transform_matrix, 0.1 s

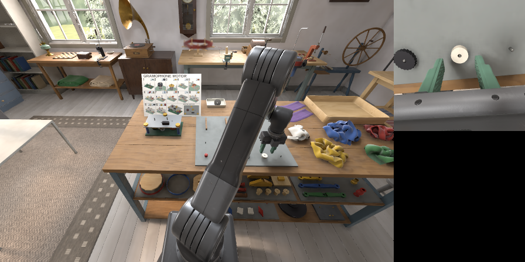R 478 -342 59, 0 0 -100, 2 -100 0, 46. Base. Head 3 41. Camera -85 2 679, 75 3 -66, 5 -100 0
matrix: 1.000 0.019 0.002 0.478 0.019 -1.000 0.000 -0.342 0.002 0.000 -1.000 0.059; gripper: 0.046
base: 0.000 0.000 0.000
head: 0.045 0.720

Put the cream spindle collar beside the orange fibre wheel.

matrix: 1.000 0.018 0.003 0.478 0.018 -1.000 0.000 -0.342 0.003 0.000 -1.000 0.039
head: 0.043 0.721
